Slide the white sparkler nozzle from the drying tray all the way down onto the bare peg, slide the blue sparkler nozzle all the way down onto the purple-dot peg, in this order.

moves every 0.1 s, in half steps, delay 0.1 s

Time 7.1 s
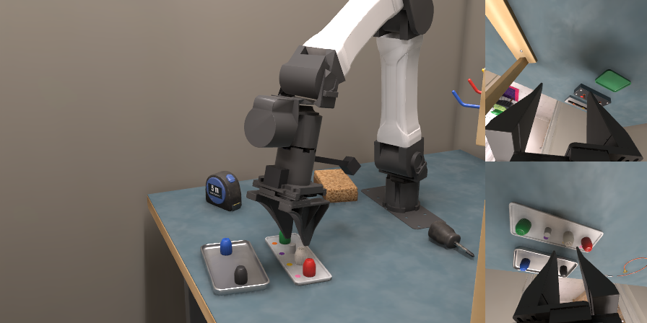C520 R517612477478594475573499431034 L586597357464592488553510416075

R402484541501530498500
R404500541499530496500
R410508535500530494500
R431512523497524495500
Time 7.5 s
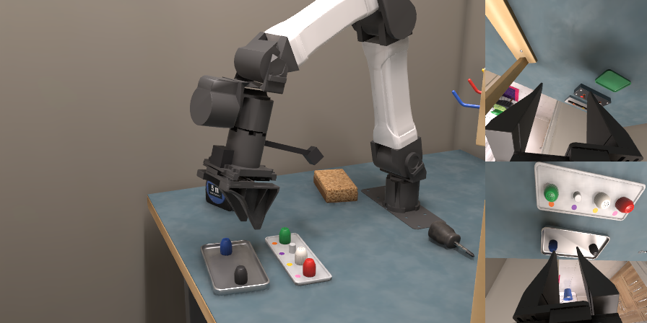C520 R497610484474594480557498418034 L586597357464592488553510416075

R454514510496518499500
R478510503
hold
hold
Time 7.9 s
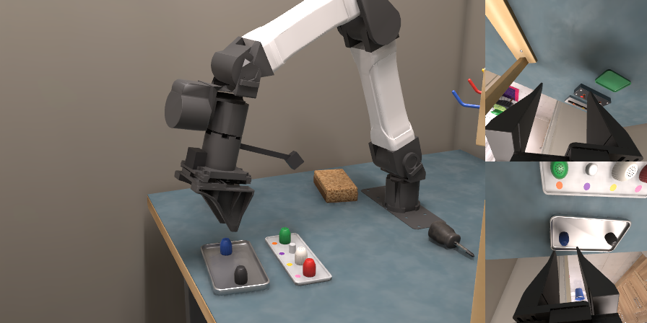C520 R493612485473594481552497415034 L586597357464592488553510416075

hold
R497518503501500498500
R499536508501500496500
R499546508501500496500
R500550506
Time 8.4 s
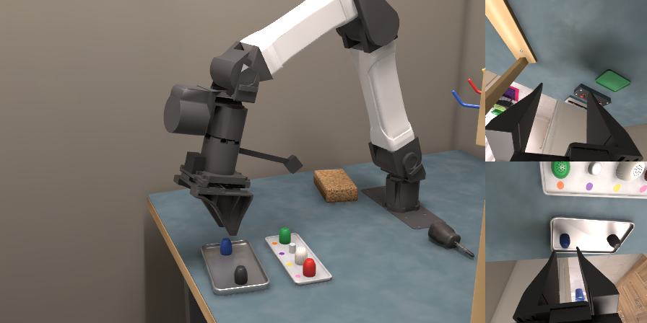C520 R492615486473594481552498414034 L586597357464592488553510416075

R499546504
R499536502501498498500
R499526502
R499518502501498498466
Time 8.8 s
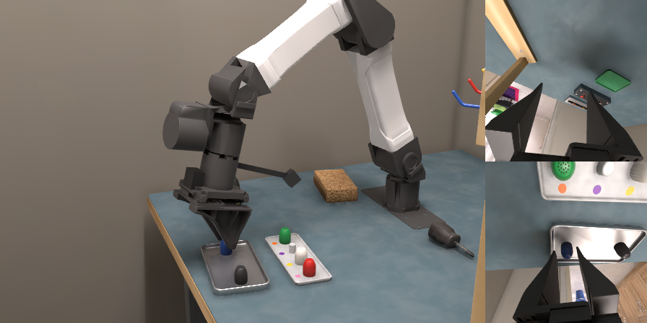C520 R492621486473594481552498415032 L586597357464592488553510416075

hold
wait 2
R498494499500500500500
R496478499497500501500
R496464501
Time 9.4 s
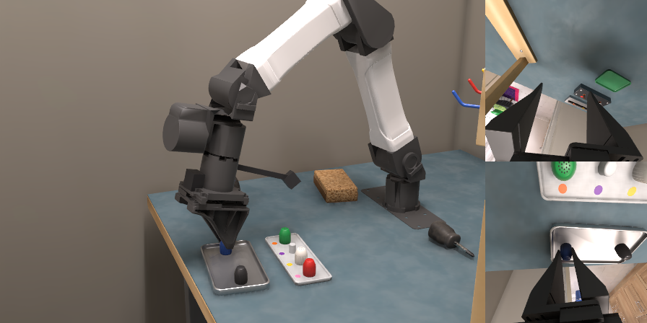C520 R492620486474595481552498415019 L586597357464592488553510416075

R501456498497498503500
R523454495499492504500
R553462495499486502500
R582472496500480500500
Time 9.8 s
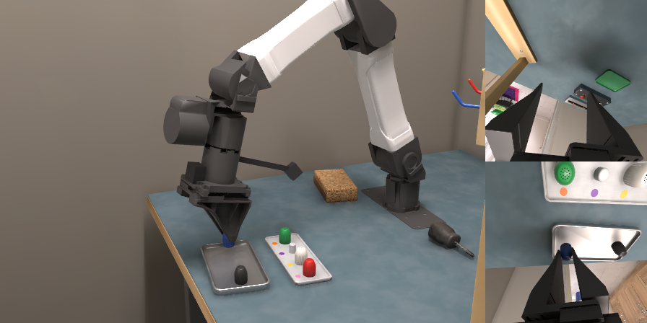C520 R495615486474595481554498416019 L586597357464592488553510416075

R597486499501480498500
R597496499500482500500
R586502495499484502500
R568506493499488502500
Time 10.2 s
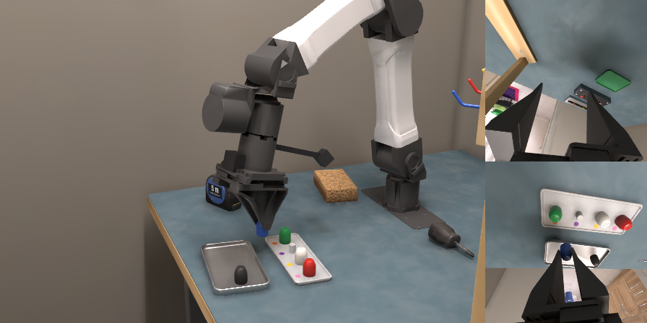C520 R512613485477595478564498423019 L586597357464592488553510416075

R548508495499492502500
R526514498
R507514498499498502500
R499510497
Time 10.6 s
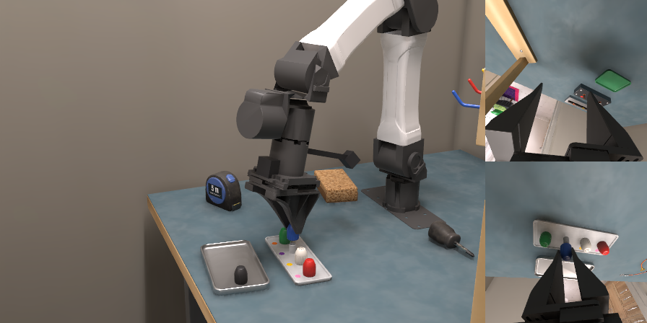C520 R521615485479595477567497426019 L586597357464592488553510416075

hold
R498504499501500503500
hold
hold
R500504500499500502500
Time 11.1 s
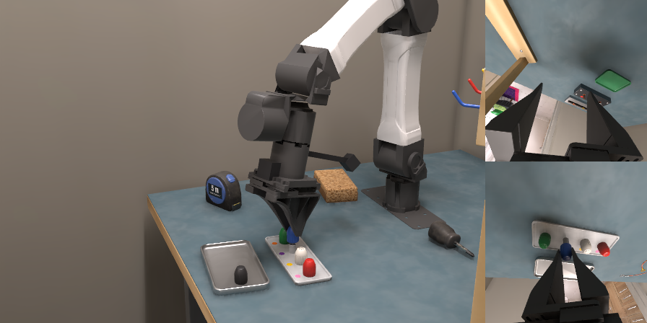C520 R520615484478595477568498426019 L586597357464592488553510416075

R501506498499502504500
R500510500
R500510500499502502500
R498508499
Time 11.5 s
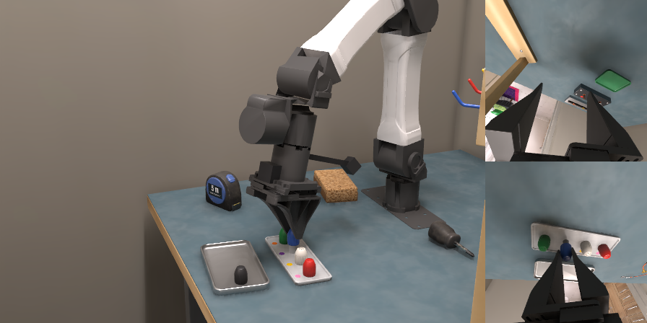C520 R520617484478595477567498426019 L586597357464592488553510416075

R500510500
R502514501
R501518503
R501520503
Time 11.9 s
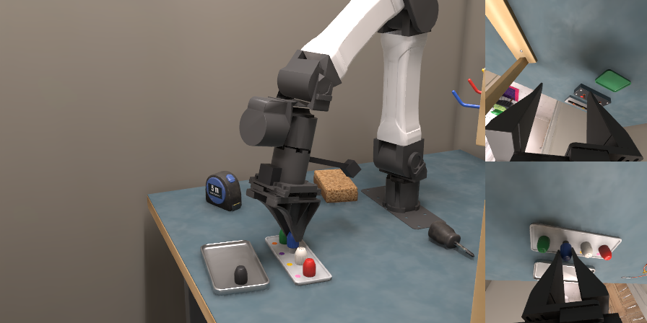C520 R520619484477594476567498426019 L586597357464592488553510416075

R501520503
R501520503
R502518501
hold
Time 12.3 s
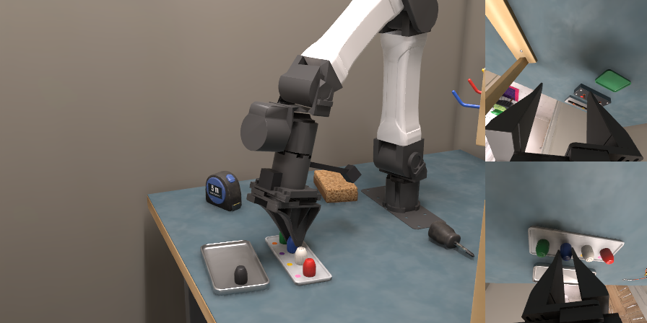C520 R520620484477594476567498426019 L586597357464592488553510416075

hold
R501510503503500499515
hold
hold
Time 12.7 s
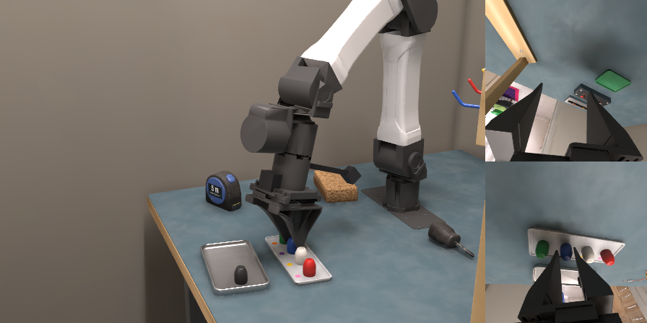C520 R520621484477594476567498426034 L586597357464592488553510416075

hold
R500506500
R496488499499502502500
R493468496499502504500
R492454493
R490442492496500505500
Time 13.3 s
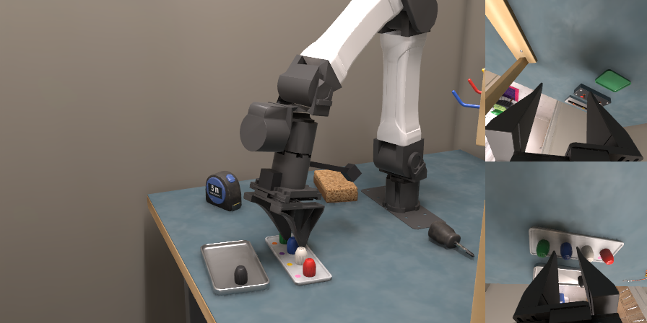C520 R520618484477595477567498426034 L586597357464592488553510416075

R497428497
R504418501
R506430506
R508448507499500502500
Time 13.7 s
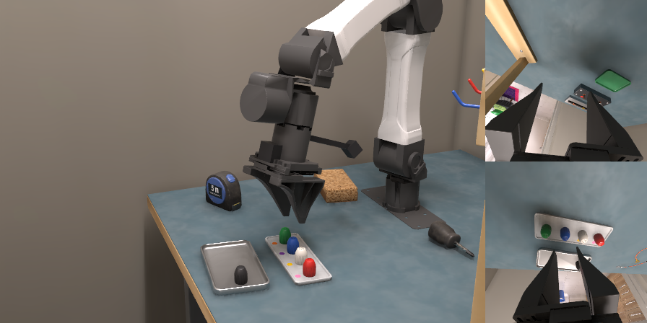C520 R521605485476594476567498426034 L586597357464592488553510416075

R509470505500500500500
hold
hold
hold
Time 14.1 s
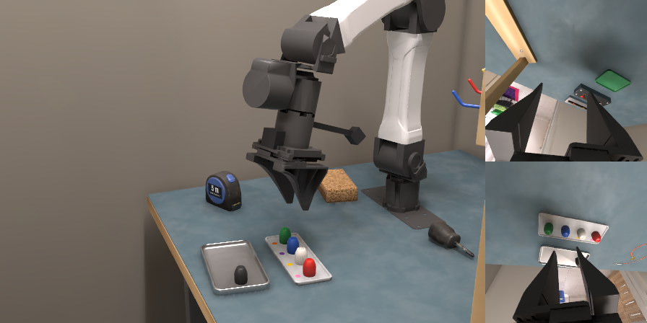C520 R522604486477595477567498426034 L586597357464592488553510416075

hold
hold
hold
hold
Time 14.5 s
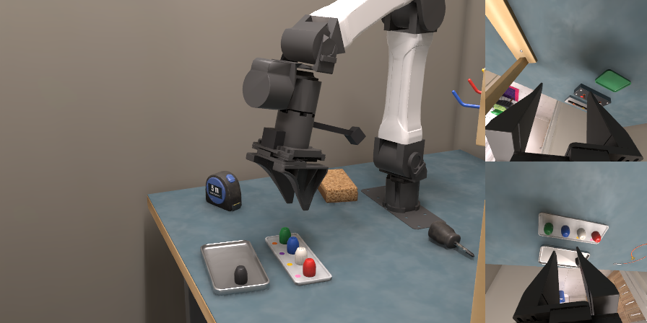C520 R522604486477594477567498426034 L586597357464592488553510416075

hold
hold
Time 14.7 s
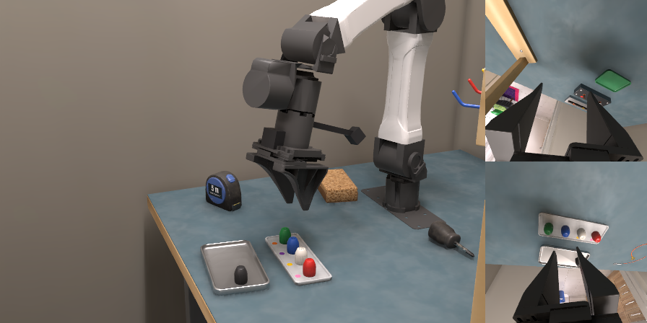C520 R522604486477594477567498426034 L586597357464592488553510416075

hold
hold
hold
hold
hold
hold
hold
R499486497
done
